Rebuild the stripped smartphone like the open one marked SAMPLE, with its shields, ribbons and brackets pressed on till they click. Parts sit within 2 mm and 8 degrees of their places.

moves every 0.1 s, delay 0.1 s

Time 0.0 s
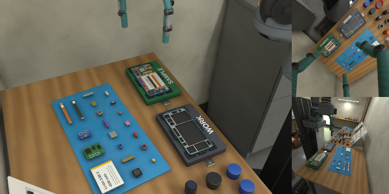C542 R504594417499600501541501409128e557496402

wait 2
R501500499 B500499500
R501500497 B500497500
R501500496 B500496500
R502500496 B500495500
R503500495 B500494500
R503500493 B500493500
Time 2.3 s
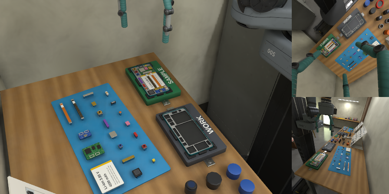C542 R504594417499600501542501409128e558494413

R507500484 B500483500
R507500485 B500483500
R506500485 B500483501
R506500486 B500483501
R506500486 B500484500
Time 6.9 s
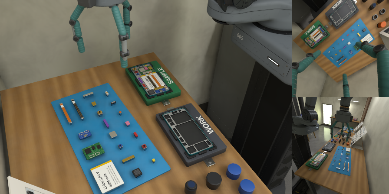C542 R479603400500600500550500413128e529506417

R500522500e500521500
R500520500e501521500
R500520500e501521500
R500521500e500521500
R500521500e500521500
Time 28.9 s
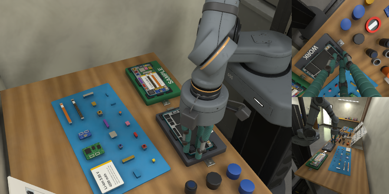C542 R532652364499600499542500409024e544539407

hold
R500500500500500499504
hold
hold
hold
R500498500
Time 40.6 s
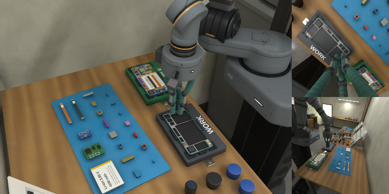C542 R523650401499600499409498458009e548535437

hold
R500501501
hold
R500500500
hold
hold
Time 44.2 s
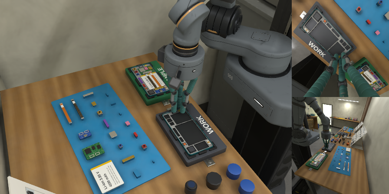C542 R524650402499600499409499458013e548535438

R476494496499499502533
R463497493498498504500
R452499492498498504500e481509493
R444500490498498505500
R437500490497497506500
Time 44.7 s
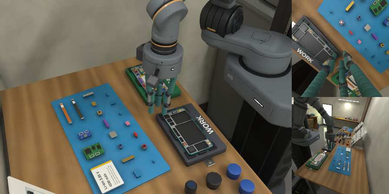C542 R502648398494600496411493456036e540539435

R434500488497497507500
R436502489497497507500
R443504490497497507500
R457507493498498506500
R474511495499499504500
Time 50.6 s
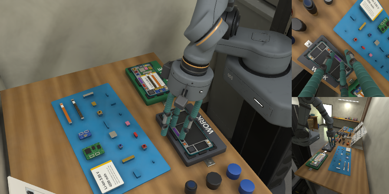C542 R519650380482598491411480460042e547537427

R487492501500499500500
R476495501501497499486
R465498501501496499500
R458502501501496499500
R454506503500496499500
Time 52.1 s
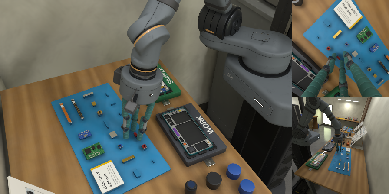C542 R491655381486599491414483451028e531544422

hold
hold
hold
R500496500
R502492500
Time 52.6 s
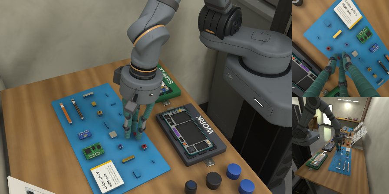C542 R491655381486599491414483451020e532544422

R510488498
R520485495500501500500
R533485492500503500500
R544489489500504500500
R551496488501504499500
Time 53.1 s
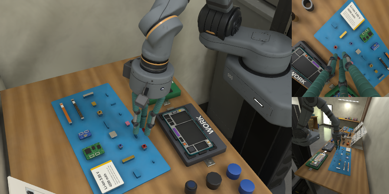C542 R502648379485598491413483454020e541539425

R551503488500504499500
R539508490500503499500
R524509495500502499500
R511506497
hold
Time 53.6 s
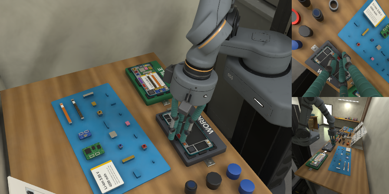C542 R522650374485599492410483459020e547538423

hold
hold
R500502500
R500503500
R500504500
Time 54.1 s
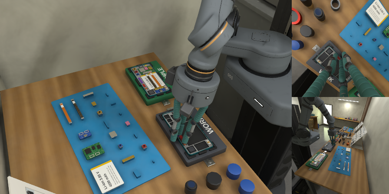C542 R523651374486599492410484459020e547538422

R500503500
hold
hold
hold
R500500500500500500504
hold
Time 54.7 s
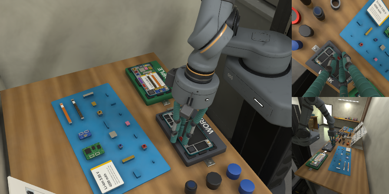C542 R523651374486599492410484459020e547538421

hold
hold
R500498500
R500495500
R496492500
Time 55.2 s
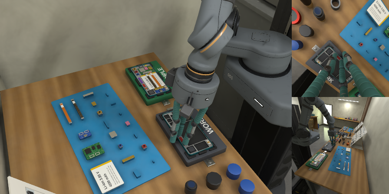C542 R523650374486599492410484459024e547538422

R490492499501499499500
R480494497501499498532
R468497495501499498500
R456499494502498498500
R448500492502498497500
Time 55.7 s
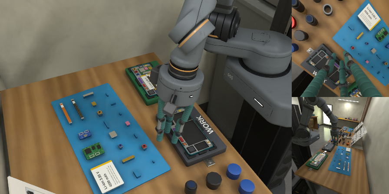C542 R509648372489599494411488457038e540540419

R442501491502498497500
R438500492501497497500
R435500492501497497500
R435501492502498498500
R442504492502498498500
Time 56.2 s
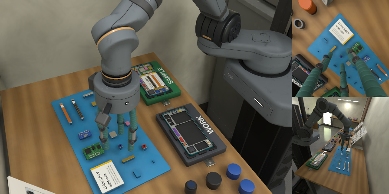C542 R476648367497600498412496453056e518551407

R451507493501498499500
R464511495501498500500
R478514497
R490514498
R497510499500500501500
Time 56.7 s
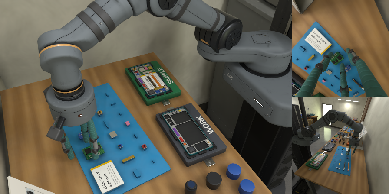C542 R459654365500600500413500451056e505563399

R499505499e500505502
R500502499
hold
R500500500
hold
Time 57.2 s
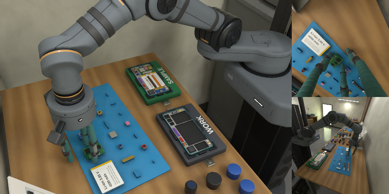C542 R459655365499600500413499451056e505564399

hold
hold
R500500500500500500489
hold
hold
hold
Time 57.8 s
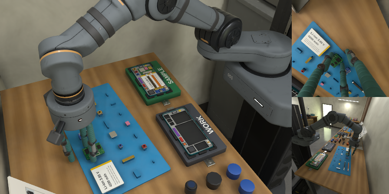C542 R459655365499600500413499451048e505565399

R500498500
R500494500
R504489502
R510486505
R520484509500501500500
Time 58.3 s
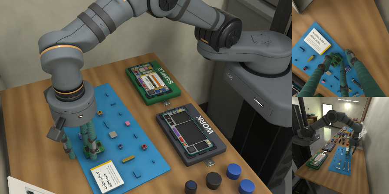C542 R461651366499600500413499451047e507561401

R532485514501502500500
R542489518
R550494522502502500500
R556498525502502500500
R560499527502502500500
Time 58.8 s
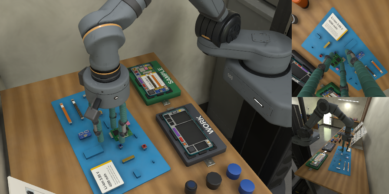C542 R484646376497600501411498454047e524547413

R562500528502503500500
R562500528502503499500
R556503525502502499500
R547506521502502499500
R535508515502502499500
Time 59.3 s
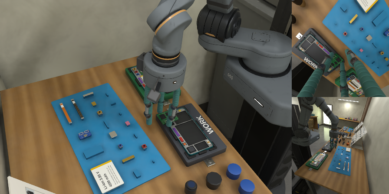C542 R514648390496600504410498457047e542537427

R521508509
R509507504
R503504501
hold
hold
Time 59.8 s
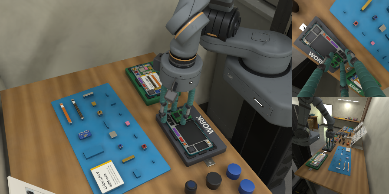C542 R520650393497600505409499458047e544537428

hold
hold
R500502500
R500503500500501500500
R500504500
R500503500
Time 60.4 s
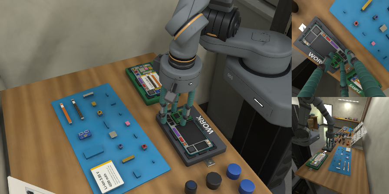C542 R520651393497600505409499459047e544537427

hold
hold
hold
R500500500500500500504
hold
hold
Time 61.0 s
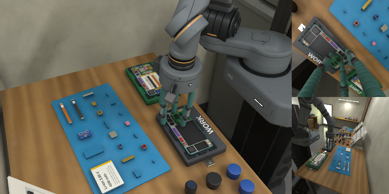C542 R520652393497600505409499459051e543537427

hold
R500498500
R500495500
R497492497
R492492492
R483494485499499499540
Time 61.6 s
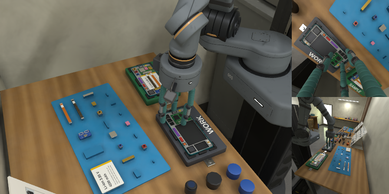C542 R519649392497600505409499459051e543537427

R473497476499498499540
R465499468499498500540e478513475
R459501461499498500540e473518470
R454501458498498500536
R450500454498497500500
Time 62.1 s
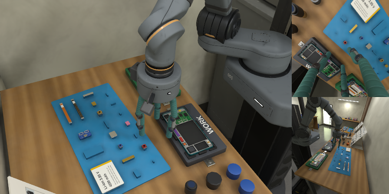C542 R502648376499600503410500456076e531545412

R449501452498497500500
R449501452498497501500
R453504457498498501500
R460508464498498501500
R471512473
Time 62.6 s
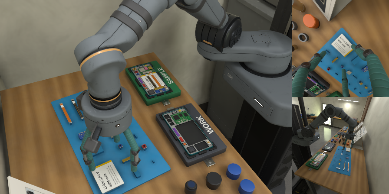C542 R477649351501600501412501452099e513560391

R483515484
R492514493499499501500
R496510498
R499506499499500501500
hold
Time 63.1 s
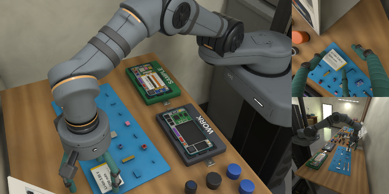C542 R470656345500600500413500450099e510566386

hold
hold
hold
R500500500500500500490
hold
hold
